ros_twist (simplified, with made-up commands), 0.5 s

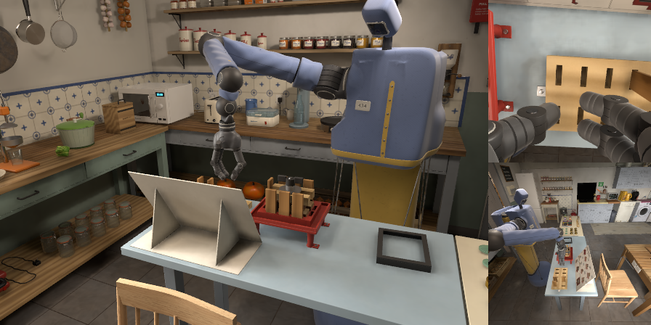R 647 -396 1022, 0 -1 -100, 18 -98 1, 18, tips 0 -21 177, 15 19 178, -15 19 178. Base. Camera 1665 416 1520, -76 -55 -33, -58 81 -3

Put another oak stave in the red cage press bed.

twist: {linear: {x: 0.056, y: -0.204, z: -0.072}, angular: {x: 0.04, y: -0.01, z: 0.00}}
gripper: {position: 0.018}
thumb: {thumb_x: 0.000, thumb_y: 0.000, thumb_z: 0.000}
index: {index_x: 0.000, index_y: 0.000, index_z: 0.000}
middle: {middle_x: 0.000, middle_y: 0.000, middle_z: 0.000}
cmd_vel: {linear: {x: 0.000, y: 0.000}, angular: {z: 0.000}}
